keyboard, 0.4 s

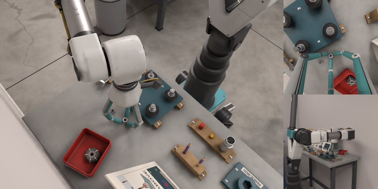R -12 692 329, 0 100 0, -27 0 -96, 19, tips 0 -15 200, 14 8 199, -13 8 200. Camera 705, 5 86 52, 100 -6 0

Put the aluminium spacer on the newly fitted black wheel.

> x19 thumb 0 6 -1 index -5 -2 0 middle 5 -3 -2
